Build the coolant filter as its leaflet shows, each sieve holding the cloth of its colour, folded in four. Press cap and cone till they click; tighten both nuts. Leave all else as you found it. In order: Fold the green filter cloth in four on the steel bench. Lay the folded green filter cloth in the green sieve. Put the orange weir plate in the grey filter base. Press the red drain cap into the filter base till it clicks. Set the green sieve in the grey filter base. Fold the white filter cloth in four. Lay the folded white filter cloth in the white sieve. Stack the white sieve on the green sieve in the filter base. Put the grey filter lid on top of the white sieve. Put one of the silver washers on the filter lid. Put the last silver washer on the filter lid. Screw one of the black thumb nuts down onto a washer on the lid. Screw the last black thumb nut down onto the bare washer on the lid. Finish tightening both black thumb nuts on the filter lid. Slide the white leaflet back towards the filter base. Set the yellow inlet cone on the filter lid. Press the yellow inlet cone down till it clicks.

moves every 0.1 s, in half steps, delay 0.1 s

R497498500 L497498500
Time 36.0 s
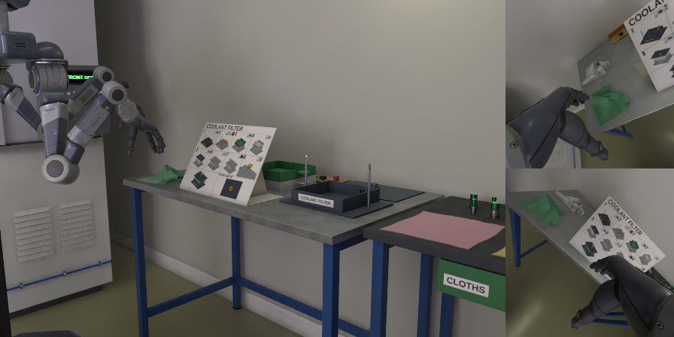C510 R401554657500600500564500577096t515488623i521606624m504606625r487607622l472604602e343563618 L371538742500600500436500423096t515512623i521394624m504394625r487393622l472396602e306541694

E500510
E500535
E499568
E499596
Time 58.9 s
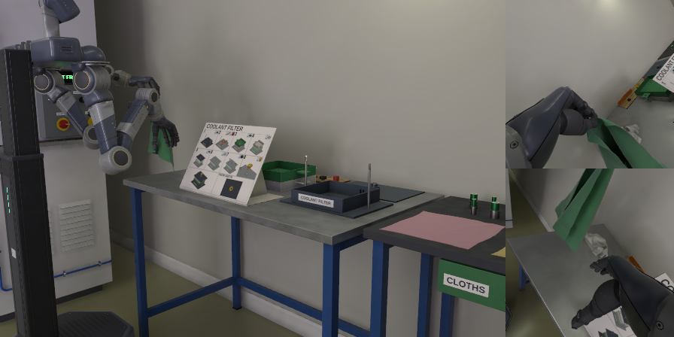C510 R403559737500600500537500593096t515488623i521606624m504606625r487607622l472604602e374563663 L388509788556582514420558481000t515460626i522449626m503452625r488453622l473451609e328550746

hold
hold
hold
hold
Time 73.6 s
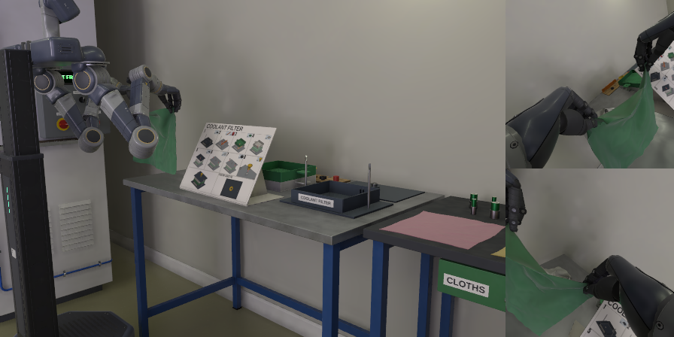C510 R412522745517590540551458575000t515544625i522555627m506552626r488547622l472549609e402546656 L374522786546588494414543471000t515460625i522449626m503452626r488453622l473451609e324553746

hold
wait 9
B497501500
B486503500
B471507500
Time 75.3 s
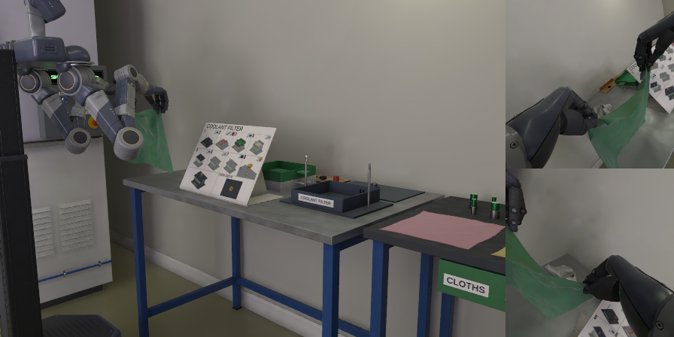C510 R397522736517590540551458575000t514544625i522555627m506552626r488547622l472549609e387546647 L358521777546588494414543471000t515460625i522449626m503452626r488453622l473451609e309553737

B466508500
B482504500
hold
hold
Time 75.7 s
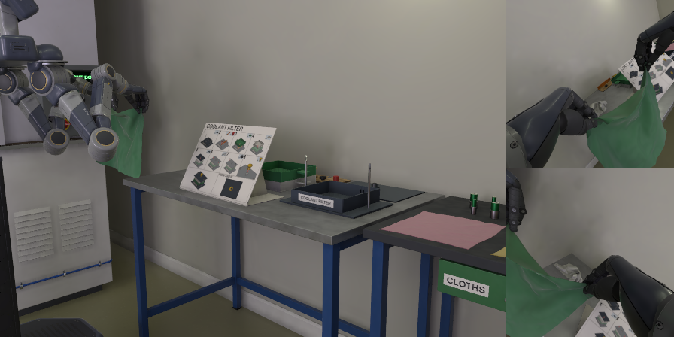C510 R382521728517590540551457575000t514544625i522555627m506552626r488547622l472549609e373546639 L344521768547588494415543471000t515460625i522449626m503452626r488453622l473451609e296553729

hold
hold
hold
hold
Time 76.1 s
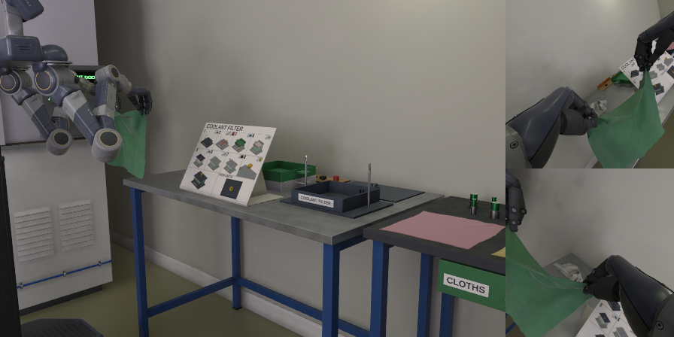C510 R385522729516590539551458575000t514544625i522555627m506552626r488547622l472549609e374546639 L347522770546589493414542471000t515460625i522449626m503452626r488453622l473451609e296553729

R496498499
hold
hold
hold
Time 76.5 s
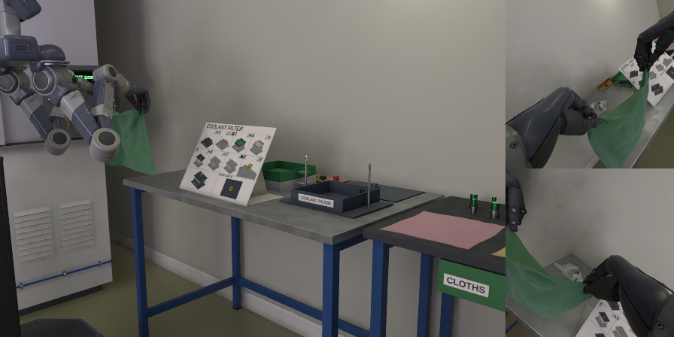C510 R384522729517590540551458575000t514544625i522555627m506552626r488547622l472549609e373546639 L346521769546588494414543471000t515460625i522449626m503452626r488453622l473451609e296553729

hold
hold
hold
hold
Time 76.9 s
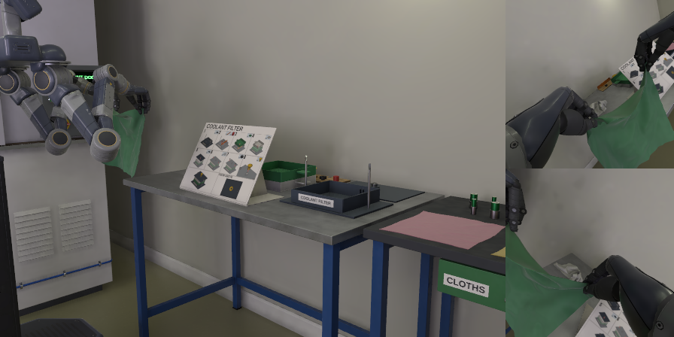C510 R384522729517590540551458575000t514544625i522555627m506552626r488547622l472549609e373546639 L346521769546588494414543471000t515460625i522449626m503452626r488453622l473451609e296553729

hold
hold
hold
hold
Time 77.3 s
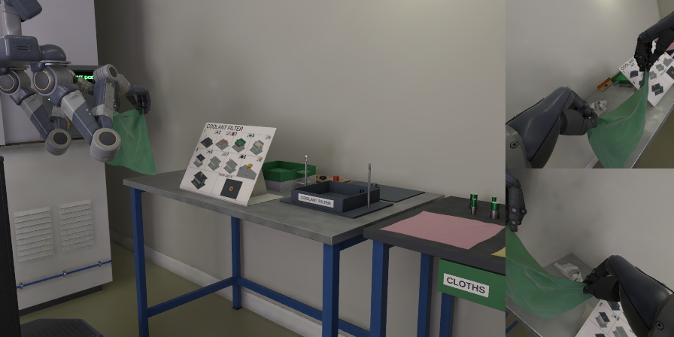C510 R384522729517590540551458575000t514544625i522555627m506552626r488547622l472549609e373546639 L346522769546588494414543471000t515460625i522449626m503452626r488453622l473451609e296553729

hold
hold
hold
hold
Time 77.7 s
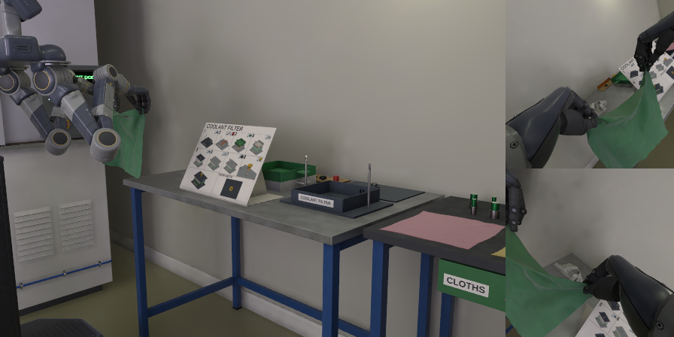C510 R384522729517590540551458575000t514544625i522555627m506552626r488547622l472549609e373546639 L346521769546588494414543471000t515460625i522449626m503452626r488453622l473451609e296553729

hold
hold
hold
hold
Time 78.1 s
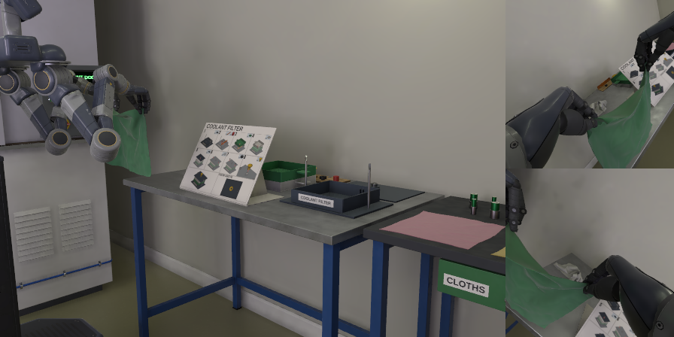C510 R384522729517590540551458575000t514544625i522554627m506552626r488547622l472549609e373546639 L346522769546588494414543471000t515460625i522449626m503452626r488453622l473451609e296553729

hold
hold
hold
hold
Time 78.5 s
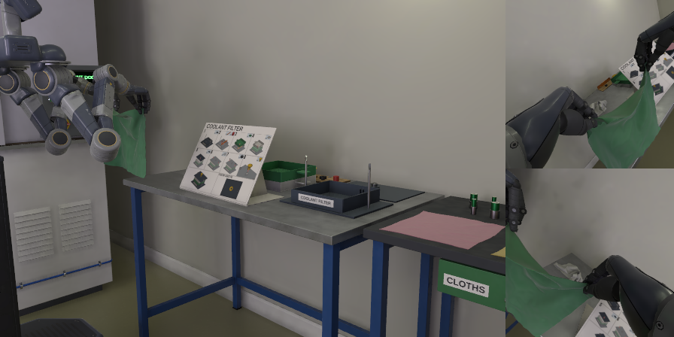C510 R384522729517590540551458575000t514544625i522554627m506552626r488547622l472549609e373546639 L346522769546588494414543471000t515460625i522449626m503452626r488453622l473451609e296553729

hold
R497502500 L497504500
R499520502495500503500 L499526502499500507500
R499540502488500505500 L499550502499502514500
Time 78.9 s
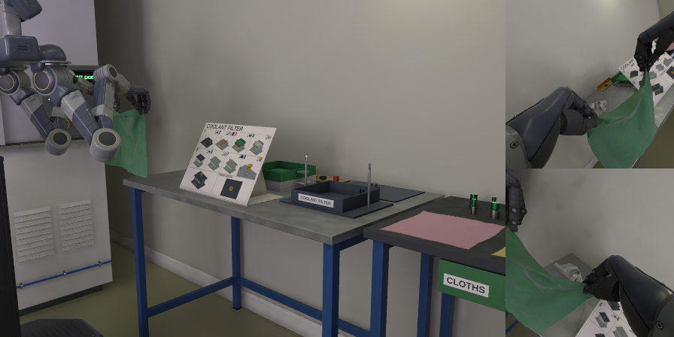C510 R384523729516590539551458575000t514544625i522554627m506552626r488547622l472549609e373547639 L346523769546589493414542471000t515460625i522449626m503452626r488453622l473451609e295554729

R500548503486500507500 L500560503499502514500
R502548504486500507500 L502562504499502514500
R500548503486500507500 L500562503500502516500
R500548503486502507500e493506499 L500562503500500516500
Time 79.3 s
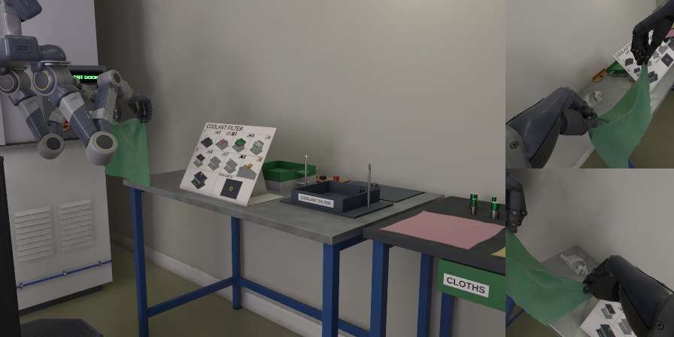C510 R385532729512594531553468578000t514544625i522555627m506552626r488547622l472549609e370549639 L346535770536593492410532472000t515460625i522448626m503451626r488453622l473451609e288558729

R500548503485502506500 L500562503497500516500
R502548501485500506500 L500560503497502516500
R500550503486500507500 L500560503500502516500
R503546505486500507500 L503558505501502514500e481506495
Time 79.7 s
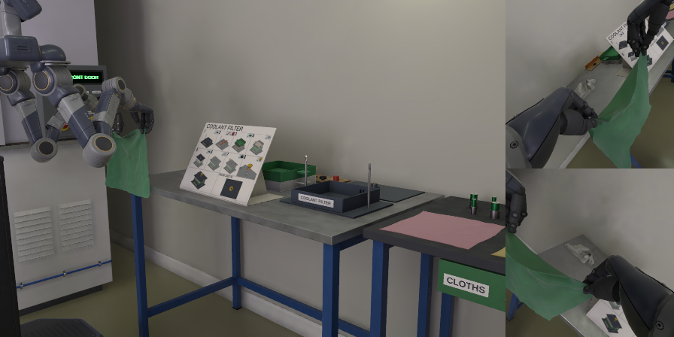C510 R385543729507598520555479581000t514545625i522555627m506552626r488547622l472549609e368551639 L346549770524597490406521473000t515460625i522448626m503451626r488453622l473451609e281562729

R513534516 L511542512500500510500
R525524526496500502500 L522524521501500506500
R530518530497500500500 L528516526502500504500
R531516531497498500500 L527516527503500503500
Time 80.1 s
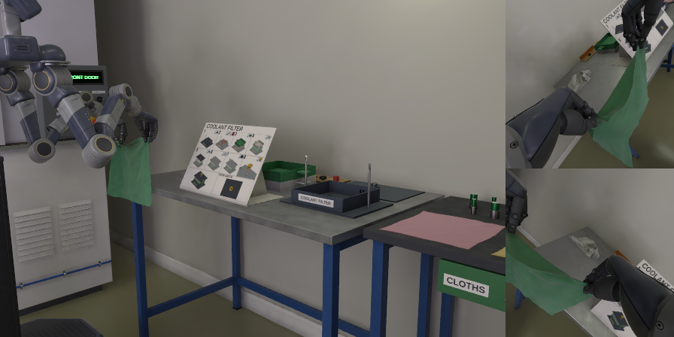C510 R389552733503599513556487582000t515545625i522555627m506552627r488547622l472549609e369551642 L350559774515598491404512474000t515460625i522448626m503451626r488453622l473451609e282561729

R529516531497498500500 L525516526503500503500
R527516530497500500500e526484516 L525514526503500503500
R529518531497500500500 L525514526503502503500
R530518530 L525514526503500503500
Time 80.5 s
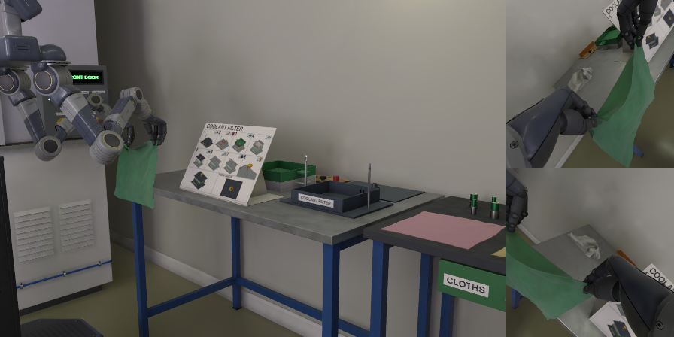C510 R396556739502599511555490583000t515545625i522555627m506552627r488547622l472549609e373548645 L355562779513599492404511474000t515460625i522448626m503451626r488453622l473451609e285560730

R530518530498498499500 L525516526502500504500
R530516530497498500500 L525514526503500503500
R529516531497498500500 L525514526503500503500
R529518531497500500500 L525516526503500503500
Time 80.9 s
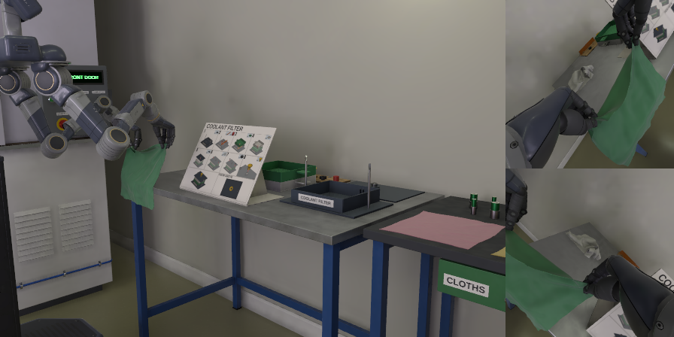C510 R403560746502600509554492584000t515545625i522555627m506552627r488547622l472549609e377545650 L362566785510599494404508475000t515460625i522448626m503451626r488453622l473451609e291557733

R529518531497500500500 L525516526503500503500
R530516530 L525516526503500503500
R530516530498498499500e518480525 L525514526502500504500e528480513
R530518530497498500500e520478527 L526514524502500504500e528478513
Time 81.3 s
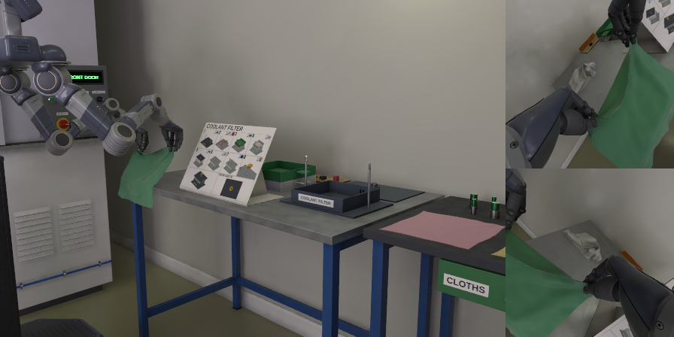C510 R410565753501600506554494584000t515545625i522555627m506552627r488547622l472549609e381543656 L368570791507600496403506475000t515459625i522448626m503451626r488453622l473451609e295554736

R530518530497500500500 L525514526503500503500
R529516531498500499500 L525516526503502503500
R529516531498500499500 L525516526503500503500
R529516531497500500500 L525514526503500503500
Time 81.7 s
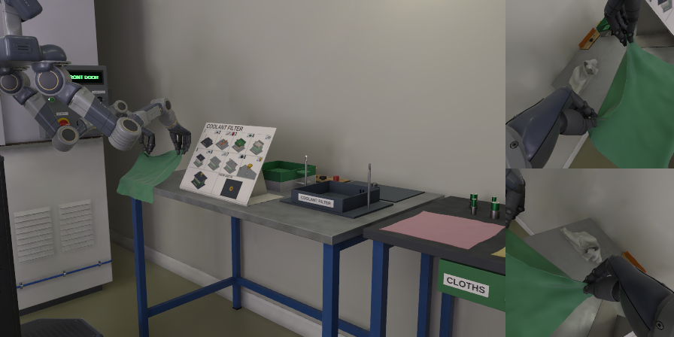C510 R417569760500600504553496585000t515545625i522555627m506552627r488547622l472549609e384538662 L374573797504600497403503476000t515459625i522448626m503451626r488453622l473451609e301550739

R528518529497498500500 L525514526503500503500
R530516530498498499500 L525514526503500503500
R530518530497500500500 L526516524503500503500
R527516527497500500500 L524514525503500503500
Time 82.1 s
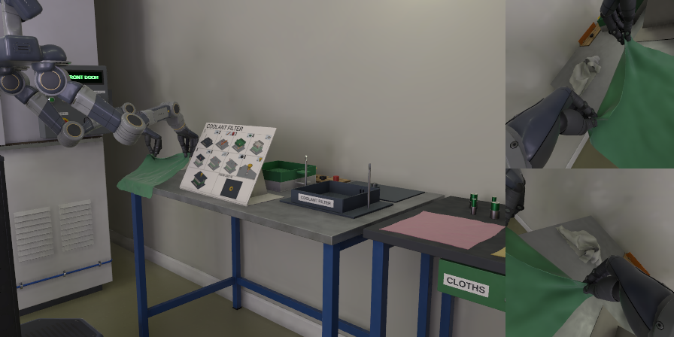C510 R424573767500600502552499585000t515545625i522555627m506552627r488547622l472549609e386535670 L380577803501600499403501476000t515459625i522448626m503451626r488453622l473451609e305546744

R514508517 L513508516
hold
L497496497
hold
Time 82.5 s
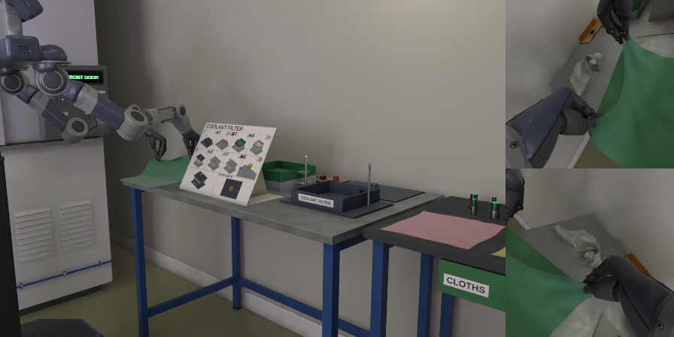C510 R429575771499600500552500585000t515545625i522555627m506552627r488547622l472549609e387532675 L384580807500600500403500476000t515459625i522448626m503451626r488453622l473451609e307543747

hold
hold
hold
hold
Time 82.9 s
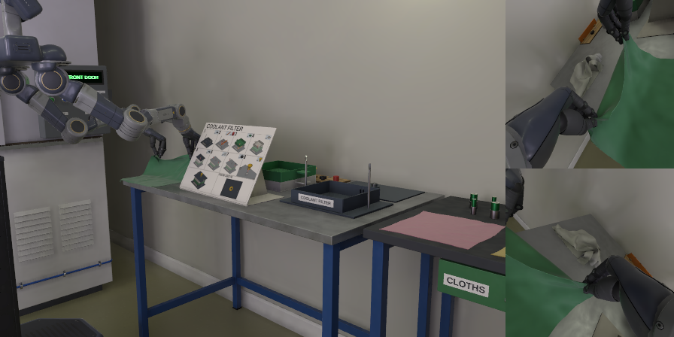C510 R428575771500600501552500585000t515545625i522555627m506552627r488547622l472549609e387532675 L384579806500600500403500476000t515459625i522448626m503451626r488453622l473451609e307543747

hold
hold
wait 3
R485498487497500500500 L489500491499502502500
R470496473e501508477 L481498482499502504500
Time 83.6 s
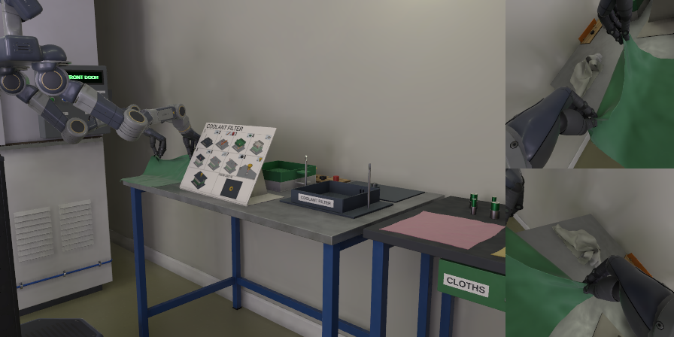C510 R428575771500600500552500585000t515545625i522555627m506552627r488547622l472549609e387532675 L384579806500600500403500476000t515459625i522448626m503451626r488453622l473451609e307543747

R466494469497500500500e500510472 L478498479500502503500
R467492468496500502500e498510475 L478498479500502503500
R466494469e495512478 L480498481499502504500
R467494470497498503500 L481500482499502504500
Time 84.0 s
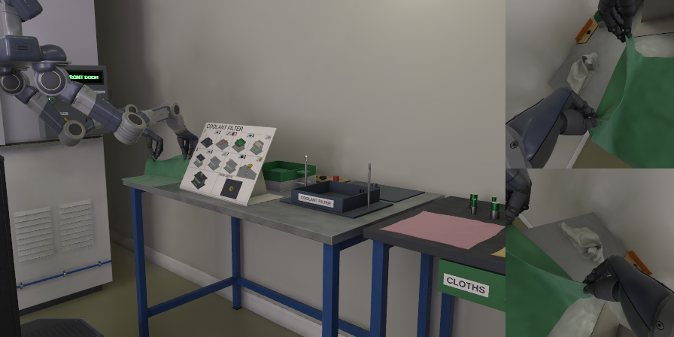C510 R422575764499600498552502585000t515545625i522555627m506553627r488547622l472549609e386535669 L380579803498600500403498478000t515459625i522448626m503451626r488453622l473451609e305546744

R467496470497500503500 L478500482497504503500
R467496470496500502500 L478500482497504503500
R467504470496500502500 L478504479499502504500
R469512472496500502500 L477506478501504506500
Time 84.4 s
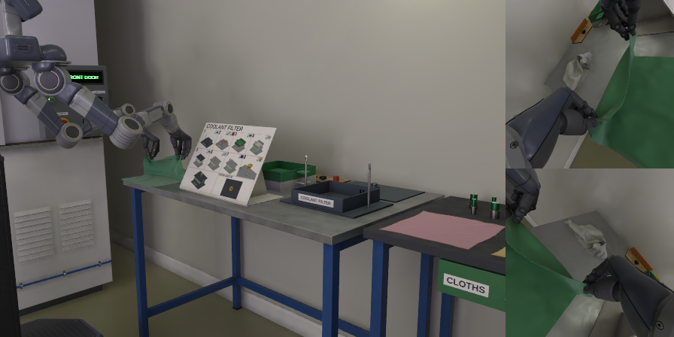C510 R415574758498600496552504585000t515545625i522555627m506553627r488547622l472549609e384538663 L376579799495600499402495480000t515459625i522448626m503451626r488453622l473451609e302548742

R470516473496500502500 L477508478499506507500
R470514473497500503500 L477510478498504506500e495506488
R468516473497498503500 L477510478498504506500
R469516475496498502500e488512480 L475510480498504506500
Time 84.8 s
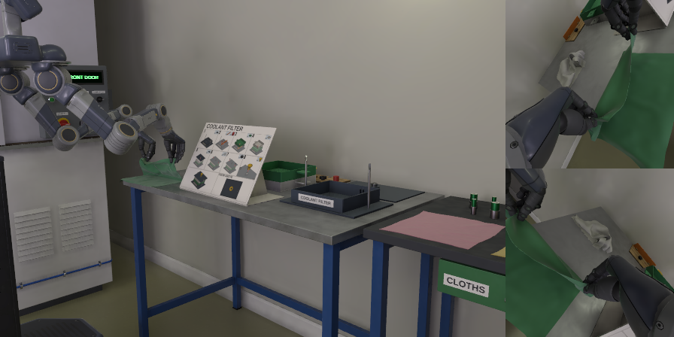C510 R408578751496600494552507585000t515545625i522555627m506553627r488547622l472549609e379544657 L371582793490600498402490483000t515459625i522448626m503451626r488453622l473451609e299551738

R470516473496500502500e488510480 L477508478499504504500
R470516473496500502500 L477508478499506504500
R474516478496500502500 L480512483499504507500
R480518483 L485514487
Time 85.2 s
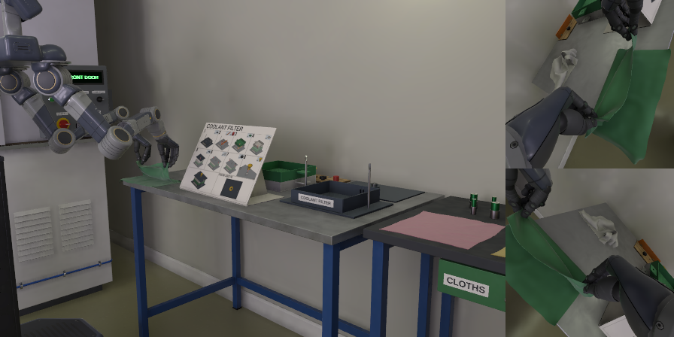C510 R403581746495600492552510585000t515545625i522555627m506553627r488547622l472549609e377546653 L366584789487599498402487487000t515459625i522448626m503451626r488453622l473451609e296553737

R483520486499500502500 L486514489499502504500
R483520486496500502500 L486514489499504504500
R483520486 L486514489499504504500
R483520486 L485514487499502504500
